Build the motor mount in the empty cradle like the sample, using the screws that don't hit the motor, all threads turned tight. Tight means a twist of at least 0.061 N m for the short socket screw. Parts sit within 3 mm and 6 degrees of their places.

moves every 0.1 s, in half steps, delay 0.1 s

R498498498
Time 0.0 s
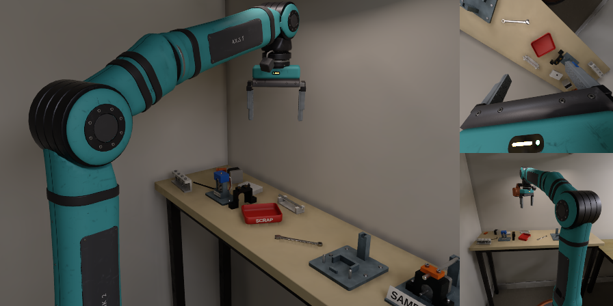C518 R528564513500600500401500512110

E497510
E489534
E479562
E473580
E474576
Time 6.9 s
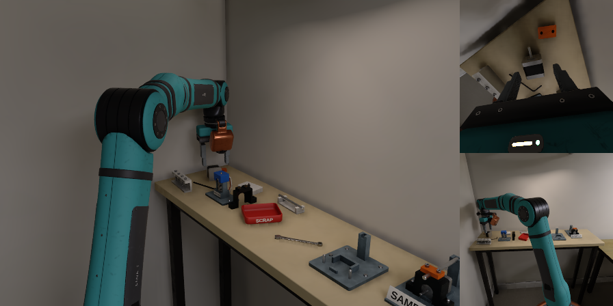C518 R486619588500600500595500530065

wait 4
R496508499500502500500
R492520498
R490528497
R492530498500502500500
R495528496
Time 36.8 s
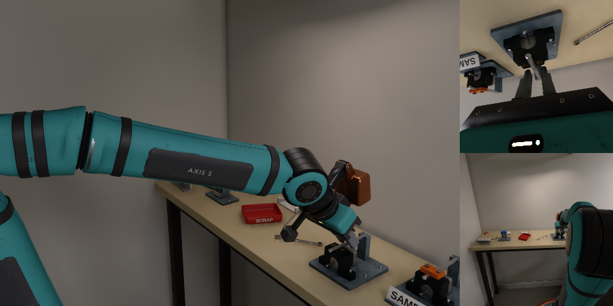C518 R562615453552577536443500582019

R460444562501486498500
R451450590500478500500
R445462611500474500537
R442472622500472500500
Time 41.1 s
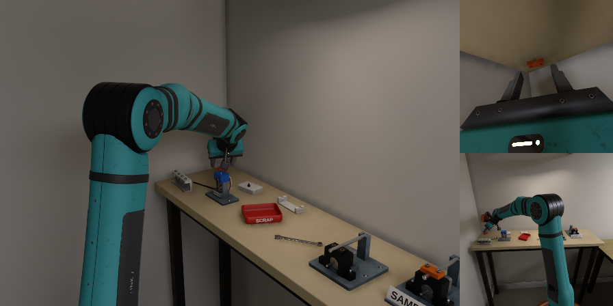C518 R491624602487574565402500480056

R494522519
R494518517
R495514515
hold
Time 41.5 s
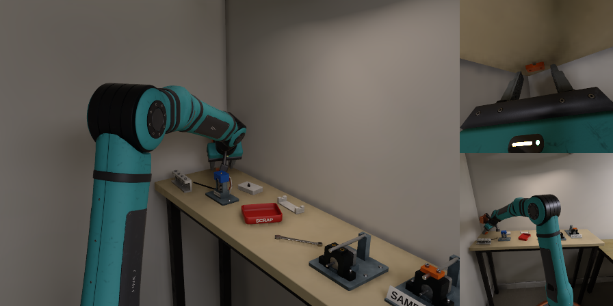C518 R490628605487575565402500480056

hold
hold
R500498498500500500460
R500498498500500500460
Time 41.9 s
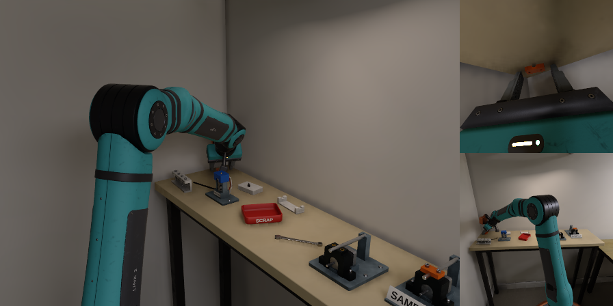C518 R490630607487574565402500480056

R498498498500500500460
R498498500500500500490
R498498500500500500490
R498498500500500500490
hold
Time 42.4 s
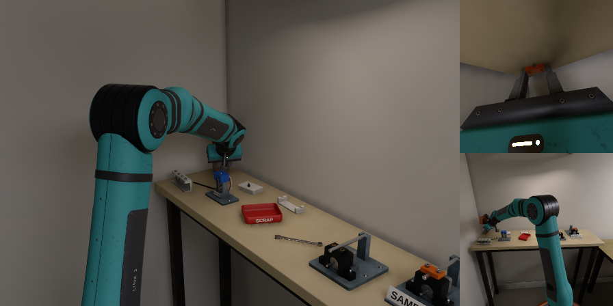C518 R490630607487575565402500480035

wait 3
R501480494
R505462487500504500500
R514440464502508500500
R523430439502512500500
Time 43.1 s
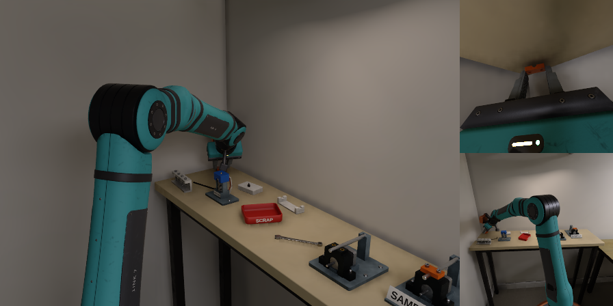C518 R491625605488575566402500481035

R532428415500518500500
R542434398500522500500
R547448384498526500500
R550460377500526500500
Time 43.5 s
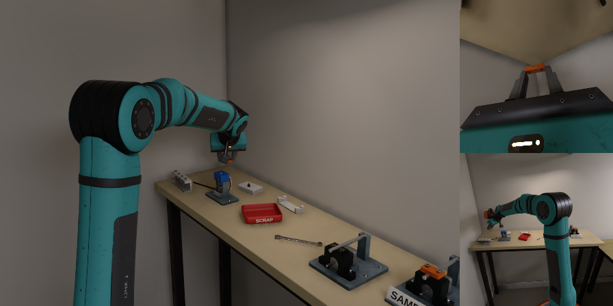C518 R497614590495574567400500493035

R551472373500526500500
R553480372500528500500
R554486370498528498500
R553488368498528498500
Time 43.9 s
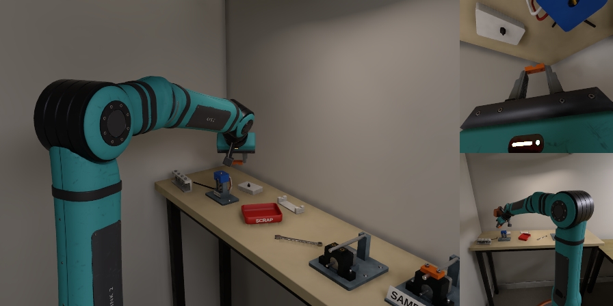C518 R505611571504574567400499506035

R553492367498528498500
R552494369500528500500
R552496370500528500500
R553496369500528498500
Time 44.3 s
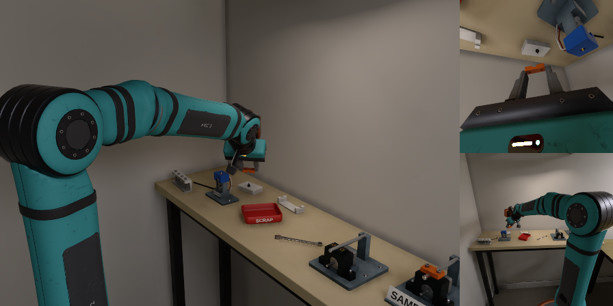C518 R514610549514574566403499522035

R554498367498528499500
R553498366498530499500
R553498367498530501500
R552498367498530501500
